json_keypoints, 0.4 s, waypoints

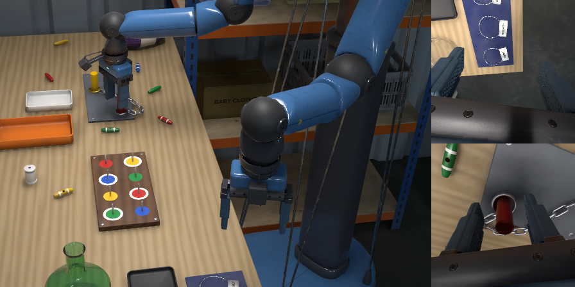R 345 -456 56, 0 -1 -100, -5 -100 1, 53. L 605 300 250, 0 0 -100, -67 74 0, 94. Base. Camera 1361 928 1099, -59 -57 -57, -72 69 5
{"right": {"points": [345.3, -455.3, 176.1, 346.9, -419.5, 55.9, 343.5, -492.4, 56.3]}, "left": {"points": [605.4, 300.4, 369.6, 566.9, 342.6, 249.6, 643.2, 257.9, 249.5]}, "base": [0.0, 0.0, 0.000]}

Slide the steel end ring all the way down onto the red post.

{"right": {"points": [350.7, -441.4, 236.1, 352.0, -405.3, 116.0, 348.6, -478.2, 116.2]}, "left": {"points": [605.3, 300.5, 369.6, 566.8, 342.7, 249.6, 643.2, 258.0, 249.6]}}
